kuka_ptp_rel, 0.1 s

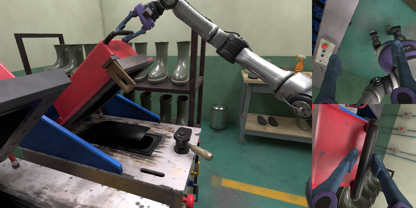R joints -19 117 47 57 95 -67 -72, 528 -696 1403, 79 -30 -54, 41 -40 82, 25. L joints -22 146 55 81 -40 109 -142, 410 260 1346, 0 0 -100, 0 -100 0, 100. Torso joints 243. Camera 703 12 1384, -37 -86 -36, -91 41 -3

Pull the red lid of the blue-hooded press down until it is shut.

R: PTP_REL {A1 -0.25, A2 0.22, A3 0.03, A4 -0.31, A5 0.31, A6 -0.18, A7 -0.27}
R: GRIP(0.0)
L: PTP_REL {A1 -0.07, A2 0.03, A3 -0.01, A4 -0.07, A5 -0.02, A6 -0.01, A7 -0.05}
